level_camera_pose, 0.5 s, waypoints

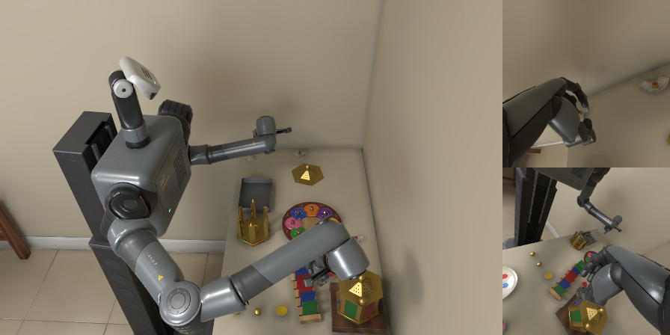R 106 965 649, 0 100 0, -31 0 95, 21, tips 17 28 124, 25 66 125, 6 65 124, -13 40 66. L -17 1186 1429, 0 100 0, 24 0 -97, 12, tips 17 -26 107, 26 -64 108, 6 -44 74, -13 -40 66. Base. Camera 2050, -4 67 74, 100 6 0
R526741412500600500469500595021t500500500i500500500m500500500r500500500 L496797607500600500524500403012t500500500i500500500m500500500r500500500 B500500500

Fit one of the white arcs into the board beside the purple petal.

L478807620500600500555500416013t500500501i500498501r500499500
